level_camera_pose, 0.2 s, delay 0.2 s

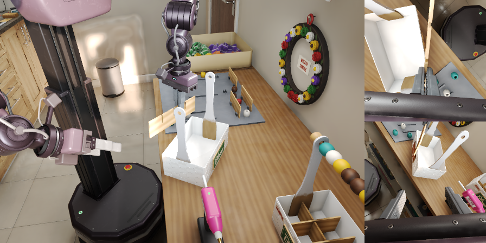R -209 418 490, 60 63 50, 80 -46 -39, 74. L -32 461 750, -6 100 -2, -76 -3 65, 3. Base. Camera 656, -3 57 82, 100 5 0
R448604373560563550580454461074 L492615437494600498424497565003 B500500500

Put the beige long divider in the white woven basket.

L508623429500600500435500576000
